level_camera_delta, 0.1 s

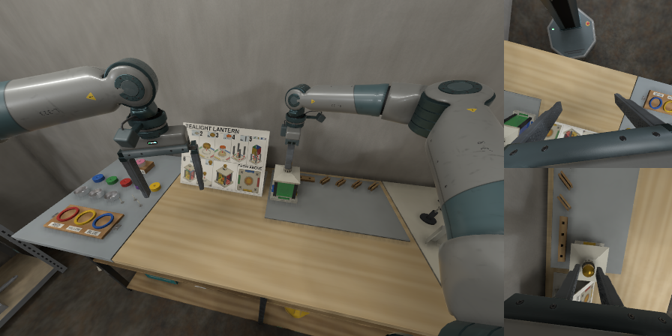R 151 427 579, 0 100 0, -23 0 -97, 39. L -208 331 333, 0 100 0, -98 0 -21, 128. Base. Camera 612, 0 62 78, 100 0 0

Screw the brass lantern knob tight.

R500499499500497500500 L500500499500500500500
